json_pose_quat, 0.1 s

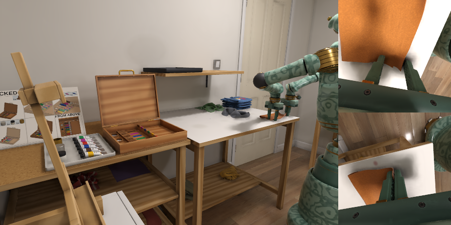R 439 -128 14, 6 0 -100, -100 -2 -6, 3. L 419 78 14, 2 0 -100, -100 -2 -2, 40. Base. Camera -474 1419 397, 85 -47 -23, -49 -87 0
{"right": {"position": [0.439, -0.128, 0.014], "rotation": [0.019, -0.713, 0.701, -0.021], "gripper": 0.003}, "left": {"position": [0.419, 0.078, 0.014], "rotation": [0.007, -0.715, 0.699, -0.004], "gripper": 0.040}, "base": [0.000, 0.000, 0.000]}

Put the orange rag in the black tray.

{"right": {"position": [0.440, -0.128, 0.012], "rotation": [0.019, -0.713, 0.701, -0.022], "gripper": 0.005}, "left": {"position": [0.425, 0.077, 0.013], "rotation": [0.006, -0.715, 0.699, -0.004], "gripper": 0.041}}
